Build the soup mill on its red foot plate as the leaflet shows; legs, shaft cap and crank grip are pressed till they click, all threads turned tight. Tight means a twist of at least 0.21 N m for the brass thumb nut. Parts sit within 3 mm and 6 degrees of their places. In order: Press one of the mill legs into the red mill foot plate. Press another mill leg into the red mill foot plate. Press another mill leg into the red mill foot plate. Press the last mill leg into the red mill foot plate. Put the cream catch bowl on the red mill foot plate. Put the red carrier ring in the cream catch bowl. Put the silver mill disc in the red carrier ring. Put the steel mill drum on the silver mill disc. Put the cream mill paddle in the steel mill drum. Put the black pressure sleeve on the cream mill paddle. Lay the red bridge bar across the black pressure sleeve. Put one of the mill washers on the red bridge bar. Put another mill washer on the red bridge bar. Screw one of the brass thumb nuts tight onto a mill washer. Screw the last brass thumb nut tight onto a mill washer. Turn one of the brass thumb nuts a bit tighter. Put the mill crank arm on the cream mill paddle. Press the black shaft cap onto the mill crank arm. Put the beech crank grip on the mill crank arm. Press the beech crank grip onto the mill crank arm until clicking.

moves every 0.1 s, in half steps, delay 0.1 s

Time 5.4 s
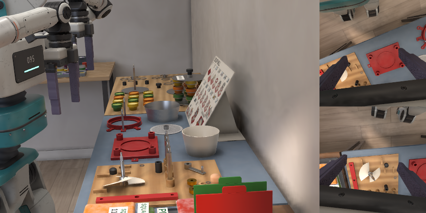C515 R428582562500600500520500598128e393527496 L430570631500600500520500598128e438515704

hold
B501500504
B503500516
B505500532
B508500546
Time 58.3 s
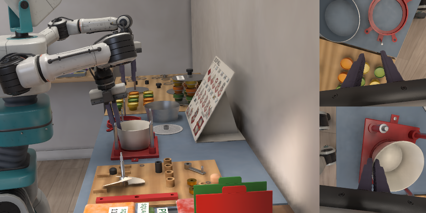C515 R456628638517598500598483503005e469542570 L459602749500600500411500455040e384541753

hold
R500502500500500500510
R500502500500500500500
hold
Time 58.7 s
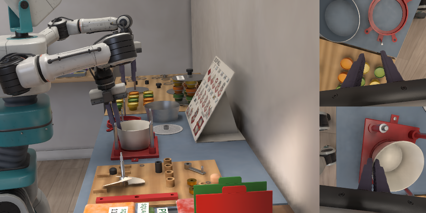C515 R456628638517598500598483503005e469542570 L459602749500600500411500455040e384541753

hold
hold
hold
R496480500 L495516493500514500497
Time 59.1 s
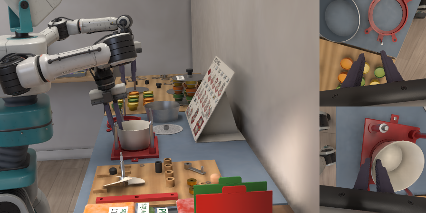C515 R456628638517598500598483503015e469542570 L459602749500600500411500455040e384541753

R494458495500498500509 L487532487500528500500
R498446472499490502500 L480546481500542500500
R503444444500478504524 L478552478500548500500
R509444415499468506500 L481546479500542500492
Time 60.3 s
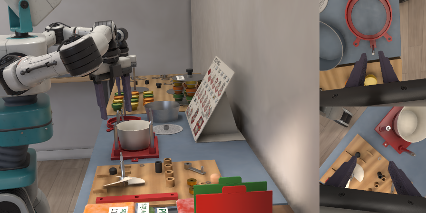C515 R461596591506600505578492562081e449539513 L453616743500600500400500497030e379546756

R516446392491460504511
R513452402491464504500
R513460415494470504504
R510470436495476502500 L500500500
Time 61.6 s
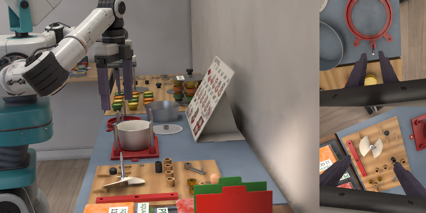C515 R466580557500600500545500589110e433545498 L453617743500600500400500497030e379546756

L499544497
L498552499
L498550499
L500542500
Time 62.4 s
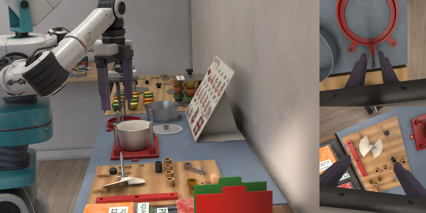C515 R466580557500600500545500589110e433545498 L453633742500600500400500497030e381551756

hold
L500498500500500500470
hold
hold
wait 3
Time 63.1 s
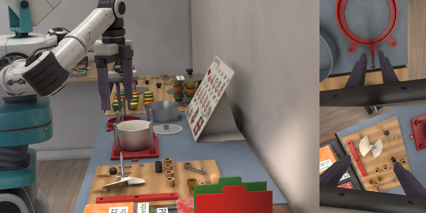C515 R466580557500600500545500589110e433545498 L453633742500600500400500497030e381551756

hold
hold
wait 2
L500482500e498488499
L500462496
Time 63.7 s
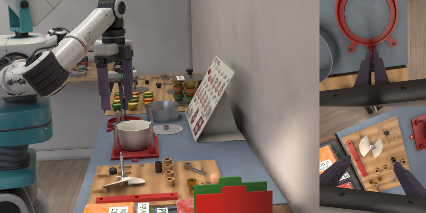C515 R466580557500600500545500589110e433545498 L453633742500600500400500497008e381551756

L504442479
L506430465
L509424442
L512420421
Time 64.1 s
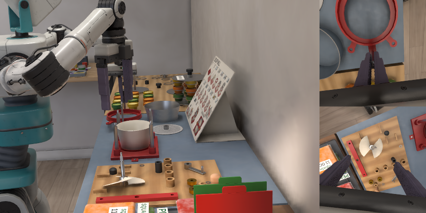C515 R466580558500600500545500589110e433545498 L454622739500600501400500497008e381547755

L512418412e533462483
L512420412e535458479
L513426411496500500500e539458475
L513438406e544462470
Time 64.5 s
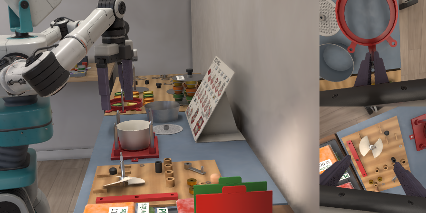C515 R466580557500600500545500589110e433545498 L456605721500600502400500497008e388539752

L514464395e554470464
L515488385e562474457
L516498383e565478450
L517498385e562482446
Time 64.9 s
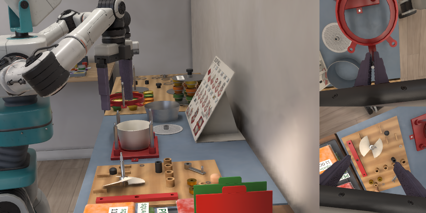C515 R466580557500600500545500589110e433545498 L460596694500600501400500497008e405530740

Re496494498 L515498398e555486447
L513500415e545488453
L508502439
L505504462
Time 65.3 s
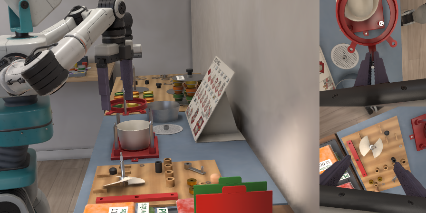C515 R466580557500600500545500589110e432544498 L463597675500600501400500497008e414527731

L504504484
L500500496
hold
hold
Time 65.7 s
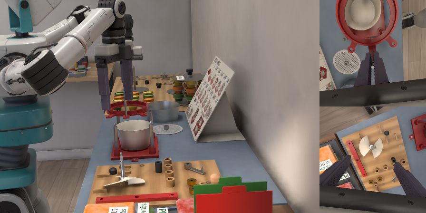C515 R466580557500600500545500589110e432544498 L464598670500600501400500497008e417527728

L512502484496500500500
L524506470
L526508466497498501500
L521506470
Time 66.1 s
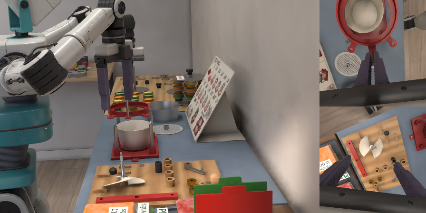C515 R466580558500600500545500589110e432544498 L466598667500600500400500497008e419528725

L512502484
L504498496496500498500
hold
L498498499
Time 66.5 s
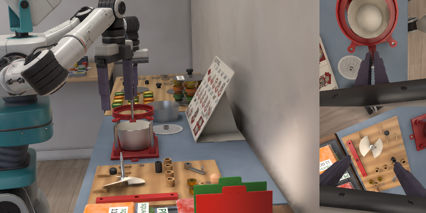C515 R466580557500600500545500589110e432544498 L469599663500600499400500496008e422528722

hold
L501502498
L501508498
L498510499
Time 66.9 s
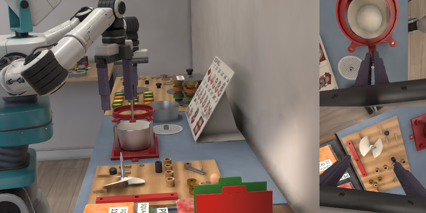C515 R466580557500600500545500589110e432544498 L469601663500600499400500496008e422529722

L498508499
L500508500
L500510500
L501510498
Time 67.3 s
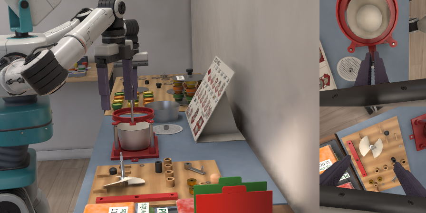C515 R466580557500600500545500589110e432544498 L469603663500600499400500496008e423530722

L499508497
hold
hold
L500498500
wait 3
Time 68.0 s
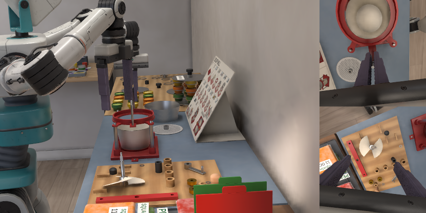C515 R466580557500600500545500589110e432544498 L469604663500600499400500496008e423531722

L500500500500500500513
hold
hold
hold
hold
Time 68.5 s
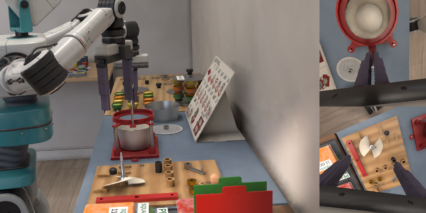C515 R466580557500600500545500589110e432544498 L469604663500600500400500496015e423530722

hold
hold
hold
L500480500
L500456500
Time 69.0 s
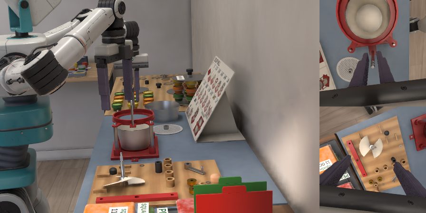C515 R466580557500600500545500589110e432544498 L469604663500600499400500496021e423531722

L500430500
L506418505500500500520
L533450532500502500500
L558498558500504500522
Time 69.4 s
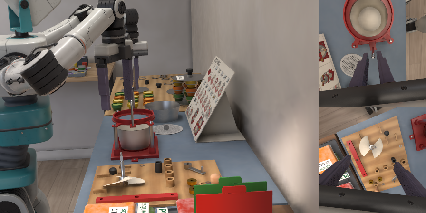C515 R466580557500600500545500589110e432544498 L470590664500600499400500496021e421525721

L564552565
L557588557502502501500e514544507
L551604550e516548504
L550606547501504498500
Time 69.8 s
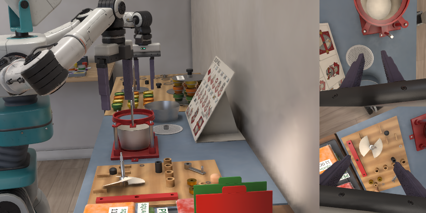C515 R466580558500600500545500589110e432544498 L482599676499600499400499498043e423532723

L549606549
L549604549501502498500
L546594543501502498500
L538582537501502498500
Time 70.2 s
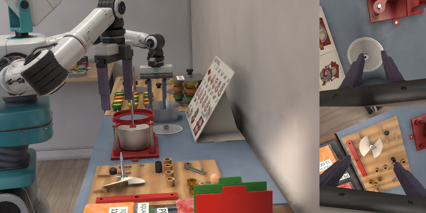C515 R466580558500600500545500589110e432544498 L493622687499600499400499500043e428545722

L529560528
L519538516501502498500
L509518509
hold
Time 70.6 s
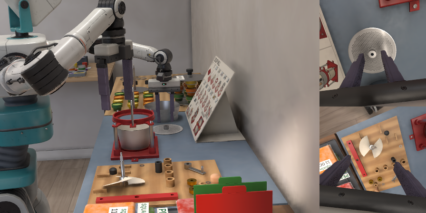C515 R466580557500600500545500589110e432544498 L500636693499600499400499501043e431554719

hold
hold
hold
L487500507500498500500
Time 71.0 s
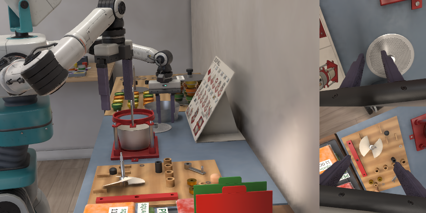C515 R466580557500600500545500589110e432544498 L500636694500600500400500502043e431554719

L472500515
L460500522500496500500
L454500524500494500500
L461500521
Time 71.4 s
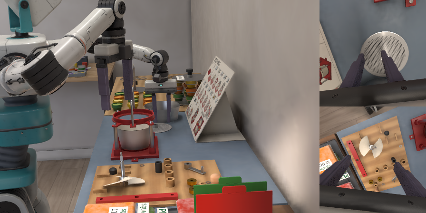C515 R466580557500600500545500589110e432544498 L493636697500600500400500499043e425552727

L472500515500498500500
L485500508
hold
hold
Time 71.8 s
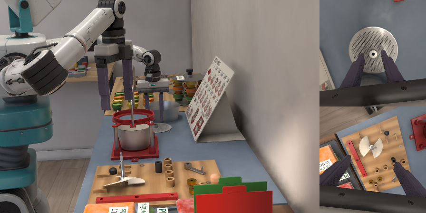C515 R466580557500600500545500589110e432544498 L488636700501600500400501498043e422551731

hold
L501514498
L501528498
L500532500
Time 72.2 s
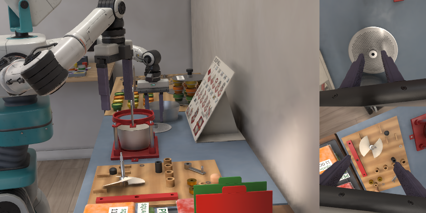C515 R466580557500600500545500589110e432544498 L488637700500600500400500498043e422552731

L500526500
L500516500
L500506500
Le501492498
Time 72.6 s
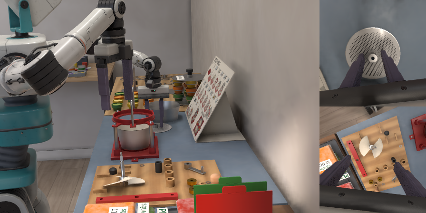C515 R466580557500600500545500589110e432544498 L488643700500600500400500498043e423555730

L500500500500500500460
L501498498500500500460
L500500500500498500460
hold
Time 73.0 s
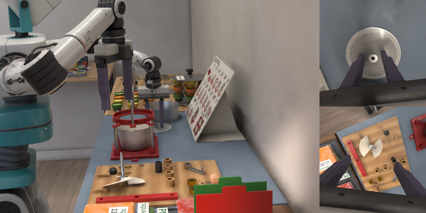C515 R466580557500600500545500589110e432544498 L488643700500600500400500498043e423554730

L500500500500500500463
hold
hold
hold
L500480500
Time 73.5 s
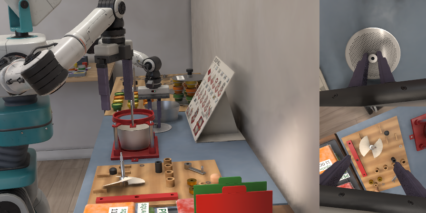C515 R466580557500600500545500589110e432544498 L488643700500600500400500497021e423554730

L500458500
L500434500
L499416497
L495402487
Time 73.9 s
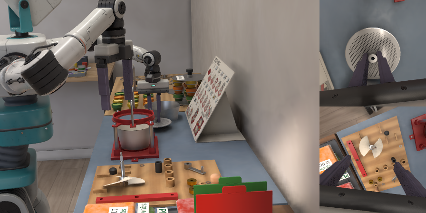C515 R466580557500600500545500589110e432544498 L488635700500600500400500497021e422550731

L492396471499500502500
L487396458
L484396447
L484396443501500503500e503444470
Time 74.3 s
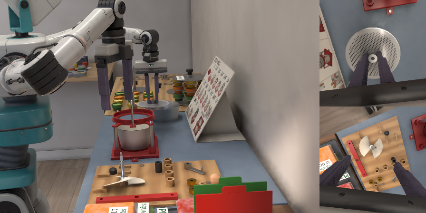C515 R466580557500600500545500589110e432544498 L487612694500600500400500497021e421540730

L484398443e507444463
L482414433499500502500
L477434421499500502500
L471464405498500504500
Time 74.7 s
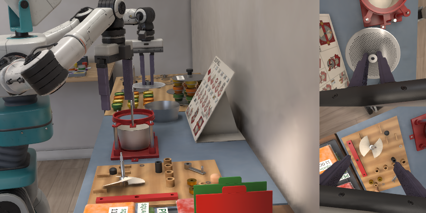C515 R466580557500600500545500589110e432544498 L482589678499600500400499497021e422527721

L469488391
L467500386501500503500
L468504388501500503500e523486436
L473528406498500504500e521500448
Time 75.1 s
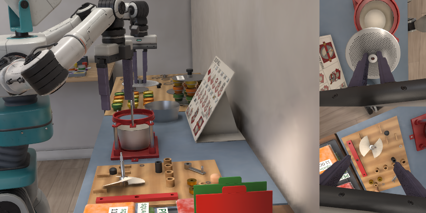C515 R466580557500600500545500589110e432544498 L476586658497600500400497497021e426525711

L477552429e520516463
L486572455e519528480
L493576474e516528490
L496562485e513526495
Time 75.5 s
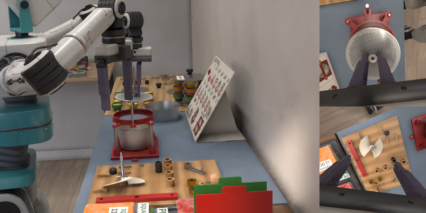C515 R466580557500600500545500589110e432544498 L471597641495600500400495497021e431527702

L497540492
L497520496
hold
hold
